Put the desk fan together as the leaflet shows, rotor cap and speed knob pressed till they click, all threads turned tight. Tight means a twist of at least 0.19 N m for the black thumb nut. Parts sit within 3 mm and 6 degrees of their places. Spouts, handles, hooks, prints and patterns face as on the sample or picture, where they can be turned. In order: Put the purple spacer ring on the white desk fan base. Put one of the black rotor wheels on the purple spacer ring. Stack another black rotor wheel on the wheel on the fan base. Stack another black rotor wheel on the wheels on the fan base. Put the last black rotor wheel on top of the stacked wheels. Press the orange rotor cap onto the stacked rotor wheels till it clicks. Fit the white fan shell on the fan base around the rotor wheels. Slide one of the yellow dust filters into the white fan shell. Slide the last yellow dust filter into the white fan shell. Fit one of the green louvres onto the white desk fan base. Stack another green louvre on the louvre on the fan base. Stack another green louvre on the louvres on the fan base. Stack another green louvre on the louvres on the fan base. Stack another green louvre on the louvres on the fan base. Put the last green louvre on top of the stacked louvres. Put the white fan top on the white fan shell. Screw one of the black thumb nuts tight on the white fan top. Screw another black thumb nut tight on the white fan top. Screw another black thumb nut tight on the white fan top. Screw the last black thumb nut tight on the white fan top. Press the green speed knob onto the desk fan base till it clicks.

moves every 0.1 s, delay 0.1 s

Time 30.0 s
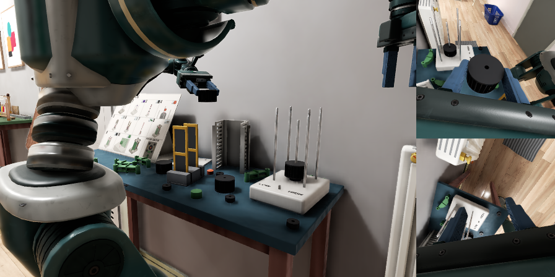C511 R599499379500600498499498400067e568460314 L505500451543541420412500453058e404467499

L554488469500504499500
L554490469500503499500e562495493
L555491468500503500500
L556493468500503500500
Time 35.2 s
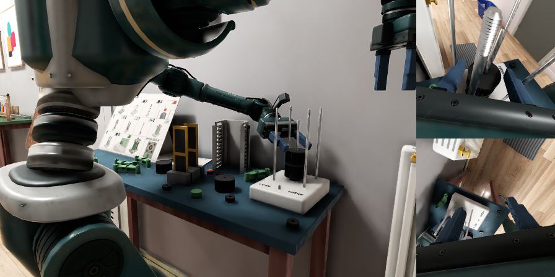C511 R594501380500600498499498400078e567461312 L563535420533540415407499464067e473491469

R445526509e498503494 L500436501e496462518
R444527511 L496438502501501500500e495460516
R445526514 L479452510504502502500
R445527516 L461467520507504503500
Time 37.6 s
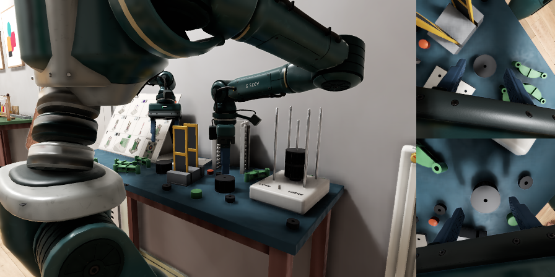C511 R514556427501600500499500400078e561487371 L463546471499594465400500500067e396462497

L500513500
hold
hold
hold
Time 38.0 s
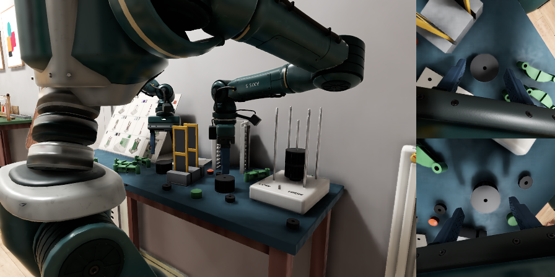C511 R514556427501600500499500400078e561487371 L463554472499594466400500500067e398466498

R500512500
R501524501
R500526500
R500520500
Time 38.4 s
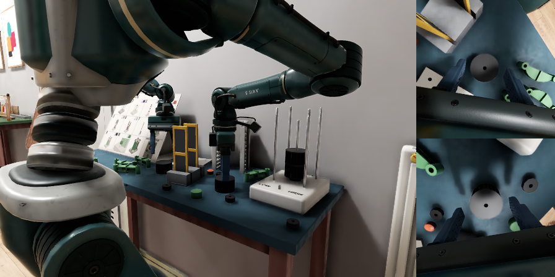C511 R514562428501600499499499400078e560490371 L463553472500594466400500500067e397466498

R500510500
hold
R500500500
hold
R500500500500500500475
hold
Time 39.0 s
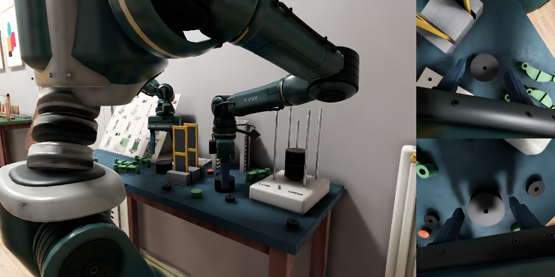C511 R514566427501600500499500400078e559492371 L463553472500594466400500500067e397466498

hold
hold
hold
hold
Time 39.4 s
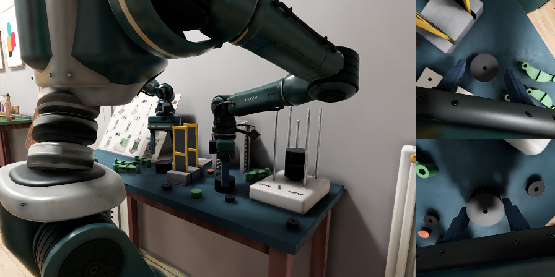C511 R514566427501600499499499400057e559492371 L463553472500594466400500500067e397466498

hold
R501500500500500500495
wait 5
R500488500
R500473500500502500500
R501457500500505501500
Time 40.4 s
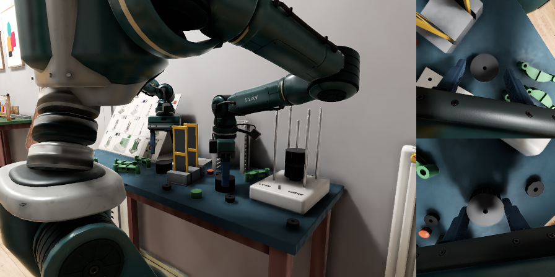C511 R514564427501600500499500400057e560491371 L463553472499594466400500500067e397466498

R502446500500507501500
R504441499500509500500
R506441499499510500500
R508441499499511500500
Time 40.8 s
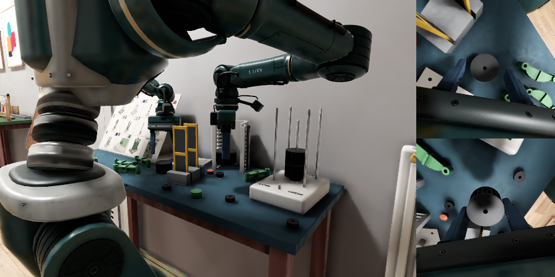C511 R515543428500600500489500401057e563482370 L463553472500594466400500500067e397466498

R511442498500512500500
R515443497500513500500
R520445496500514500500e506468490
R527449495499514500500
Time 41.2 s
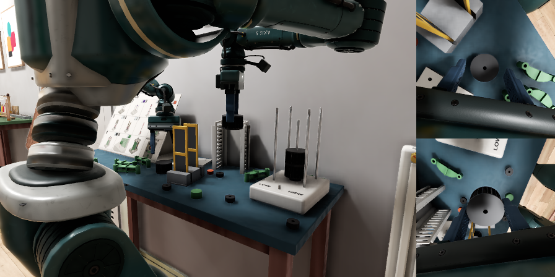C511 R520518427500600500472500404057e566469368 L463553472500594466400500500067e397466498

R535455494499513500500
R544467492500513500500e506476473
R552478490500513500500e506479468
R556491489500512500500e506493468
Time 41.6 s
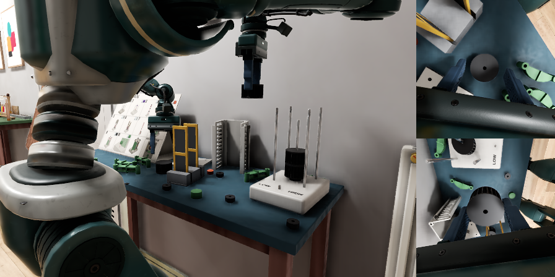C511 R535499425500600500453499412057e569457360 L463554472499594466400500500067e398466498

R555505490500511500500e505504474
R548525491500510499500
R536538493500509499500
R520536496500506499500
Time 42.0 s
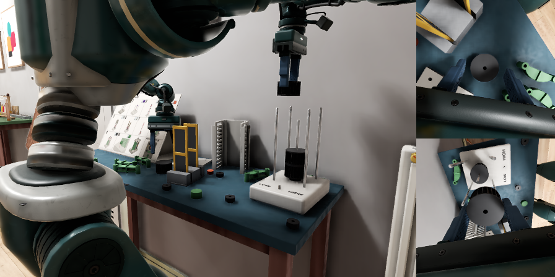C511 R557500420499600499439499421057e571458348 L463553472500594466400500500067e397466498

R508526499500503500500
R502513500
hold
hold
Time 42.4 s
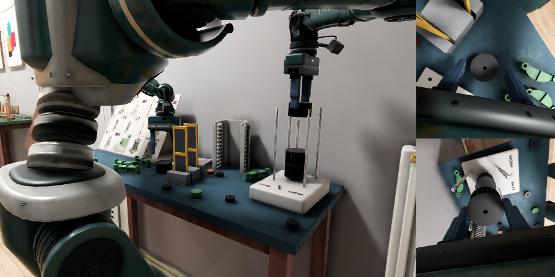C511 R563512419500600499434499425057e572463345 L463553472500594466400500500067e397466498

R499500500
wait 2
R499501500
R498503501499501499500
R498504501
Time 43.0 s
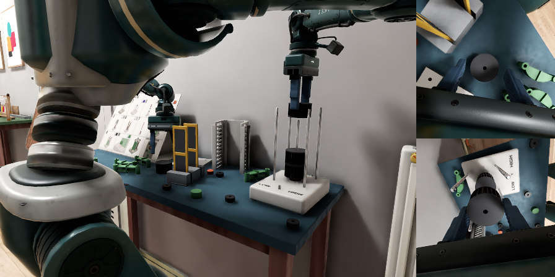C511 R562512419500600499434499425057e572463345 L463553472499594466400500500067e398466498

R499504501
R500504500
R500505500
R500505500
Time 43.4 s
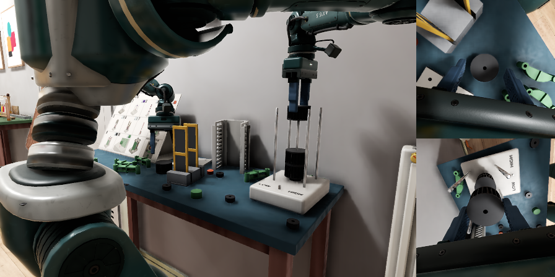C511 R562514419501600498434499425057e572464346 L463553472500594466400500500067e398466498

R500504500
hold
hold
hold
R500504500 L499508500500500500512
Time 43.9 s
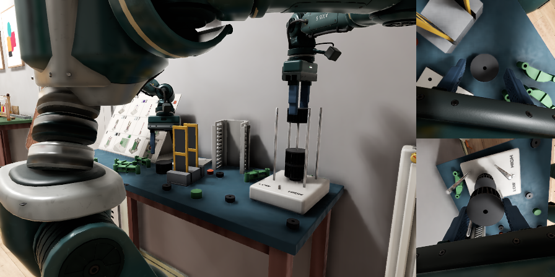C511 R562516419501600498434499425057e572465346 L463553472500594466400500500067e398466498

R500511500 L499521500
R500519500 L499527500500500499500
R500526500 L500524500
R500529500 L500515500
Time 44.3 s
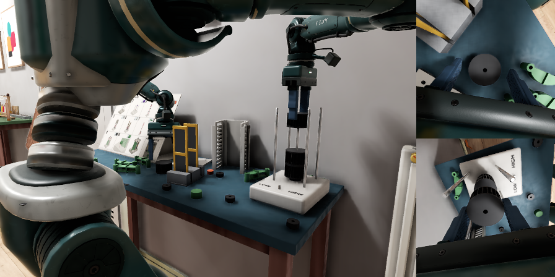C511 R562520419501600498434499425057e572466346 L462561472500594466400500500079e400469498

R500530500 L500507500
R500525500
R500517500
R500508500
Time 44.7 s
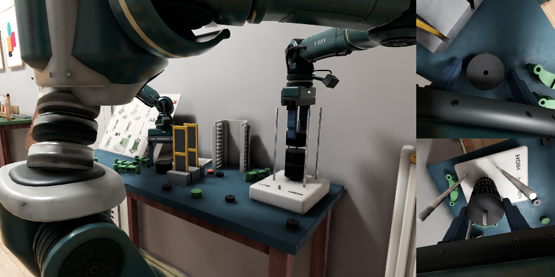C511 R562532419501600498434499425057e571472346 L462565472500594466400500500079e401471498

hold
hold
hold
R500499500500500500510 L500500500500500500475
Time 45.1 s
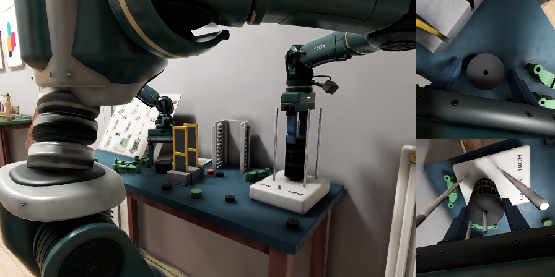C511 R562535419501600498434499425057e571473346 L462565472500594466400500500079e401471498

hold
hold
hold
hold
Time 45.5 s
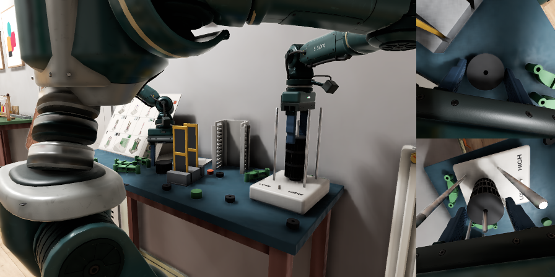C511 R562534419501600498434499425067e571473346 L462565472500594466400500500060e401471498

hold
hold
L500500500500500500496
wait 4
R500488500 L501487500
R500473501 L501471499
R500457500 L503454498
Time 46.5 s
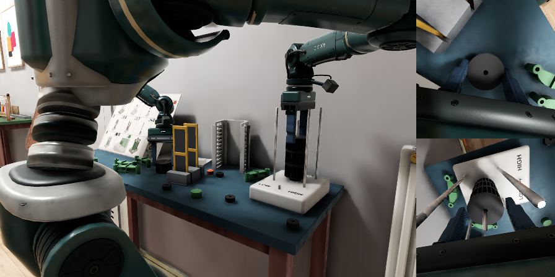C511 R562533419501600498434499425067e571472346 L463563472500594466400500500057e400470498

R501447499500501500500 L505442497
R505445495500506500500 L509437495e493479497
R510449489500513500500 L512438493500500501500e502478499
R519461479500523500500 L518440490500499501500
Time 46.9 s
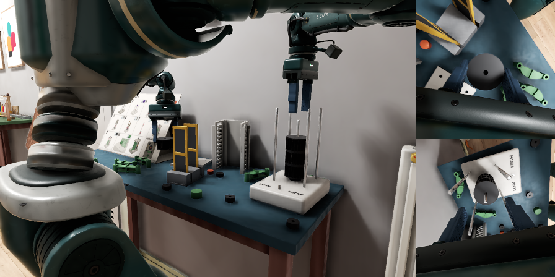C511 R563512418501600499431500428067e572464345 L465540470501594466400501500057e394462497

R527472471500531500500 L524441487500497500500
R530483468500535500500 L531447483500494500500
R530486468500536500500e498494471 L537451480499492500500
R529490469500536500500e497495474 L543459478499489501500
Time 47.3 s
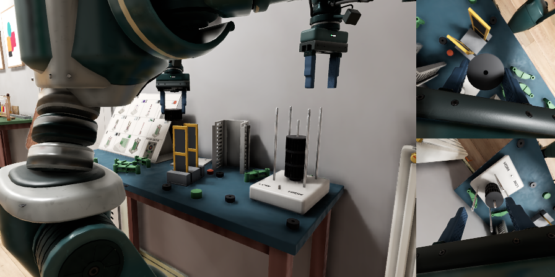C511 R573498408501600499407500462067e572459335 L475514465502594467400501495057e401454498

R529491469500538500500e496497474 L548465475500487500500
R530494468500537500500e495498475 L552473472500486500500
R531495467500536500500 L554478471500485499500
R532500466500535500500 L556485471500484499500e551481486
